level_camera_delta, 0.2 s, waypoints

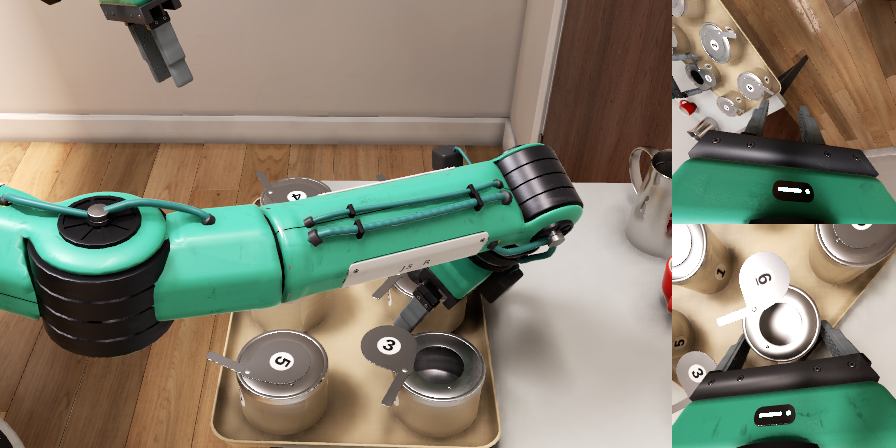R 112 627 650, -29 90 31, 71 -1 70, 101. L -195 463 858, 31 94 -12, -60 29 74, 44. Camera 663, 0 63 78, 100 0 0

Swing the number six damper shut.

R500500500500500500477 L500500500
